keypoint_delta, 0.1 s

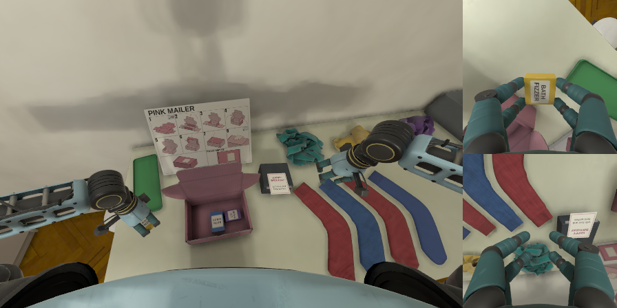R 319 478 256, 0 98 17, -100 0 1, 28, tips 19 -22 131, 19 22 131, -19 22 131, -19 -22 131. L -276 568 137, 1 100 -6, -74 5 67, 42, tips 19 29 131, 19 -29 131, -19 -29 131, -19 29 131. Base. Head 0 54. Camera 1465, 0 81 58, 100 0 0

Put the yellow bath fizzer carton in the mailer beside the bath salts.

R500500500505500501496500501i500500500m500500500r500500500 L552497501515499482479496490t500491498i500515496m500515497r500485496 B500500500
